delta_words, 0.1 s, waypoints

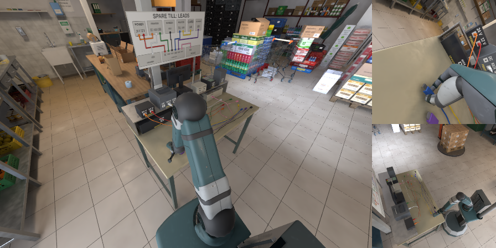R -86 750 532, 19 97 17, -66 0 75, 3, tips 15 33 125, 16 59 126, 6 43 73. Base. Head -28 42. Camera 766, 0 67 74, 100 0 0

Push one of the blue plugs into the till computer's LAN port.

R down 2 tipnear 3 cw 5 tipleft 2 close 3t501510498i501492498m500500495 B500500501 E502500
